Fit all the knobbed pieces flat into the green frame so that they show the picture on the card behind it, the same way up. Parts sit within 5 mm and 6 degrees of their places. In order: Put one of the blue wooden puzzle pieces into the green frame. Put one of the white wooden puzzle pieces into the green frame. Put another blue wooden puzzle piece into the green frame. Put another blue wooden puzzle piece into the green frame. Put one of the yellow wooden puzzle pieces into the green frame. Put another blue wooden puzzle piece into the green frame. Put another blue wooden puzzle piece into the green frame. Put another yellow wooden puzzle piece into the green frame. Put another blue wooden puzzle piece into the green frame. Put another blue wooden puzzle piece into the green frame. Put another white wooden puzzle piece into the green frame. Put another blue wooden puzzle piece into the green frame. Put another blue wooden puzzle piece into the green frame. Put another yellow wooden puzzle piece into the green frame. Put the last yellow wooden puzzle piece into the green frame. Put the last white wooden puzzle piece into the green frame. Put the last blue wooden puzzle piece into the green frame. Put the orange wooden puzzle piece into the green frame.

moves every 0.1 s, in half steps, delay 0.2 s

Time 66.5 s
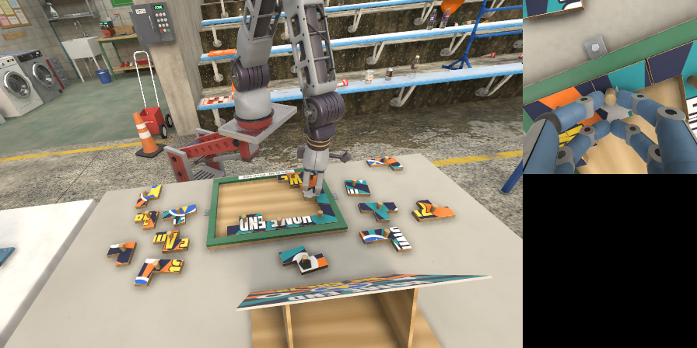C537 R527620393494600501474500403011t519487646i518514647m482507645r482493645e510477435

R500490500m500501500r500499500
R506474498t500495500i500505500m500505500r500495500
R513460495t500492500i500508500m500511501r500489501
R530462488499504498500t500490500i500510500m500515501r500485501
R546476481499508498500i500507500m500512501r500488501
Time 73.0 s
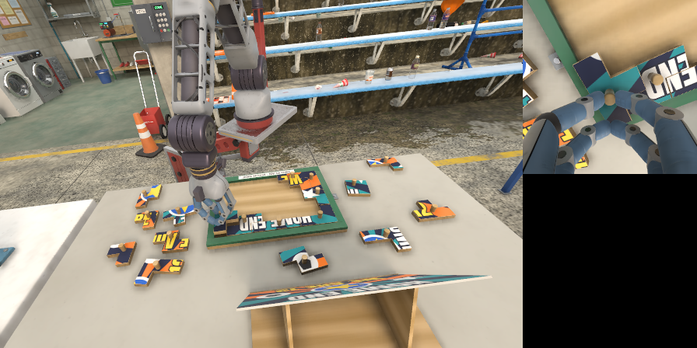C537 R458616364500600501595500469008t519488646i518512646m482506644r482495644e469482424

hold
R500502500499504498500
R498504501497506497500
R498504501497506499500
R498504501
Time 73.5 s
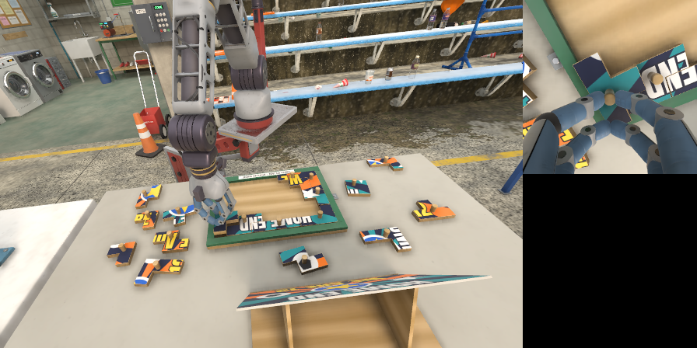C537 R458616364500600500595500468008t519488646i518512646m482506644r482495644e469482425

hold
hold
hold
R502502499501500497500
R502504499
R500510500
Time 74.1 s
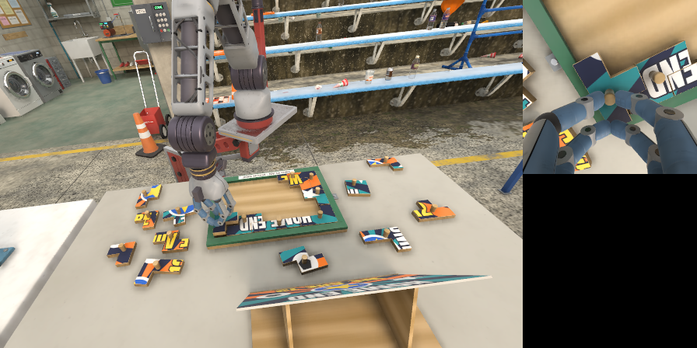C537 R457617364501600499594499466008t519488646i518512646m482506644r482495644e468482425

R500514500
R500516500
R500514500
R500510500
R499504498
